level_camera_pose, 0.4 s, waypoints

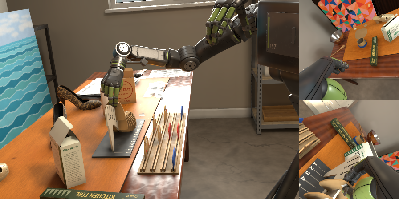R -179 434 1325, -22 97 -6, -13 -9 -99, 0, tips 15 39 123, 24 53 125, 6 53 125, -10 43 56, -22 42 51. L 193 142 901, 0 100 0, 92 0 38, 96, tips 15 12 123, 21 -106 124, 4 -106 125, -13 -107 122, -28 -104 102. Base. Camera 625, -3 31 95, 100 8 0
R455609581478597494487491401000t500500500i500500500m500500500r500500500l500500500 L548535475500600500592500538096t500500500i500500500m500500500r500500500l500500500 B500500500

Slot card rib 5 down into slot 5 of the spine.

R456609581478597494488491401000t500502499i500499499m500499499r500499500
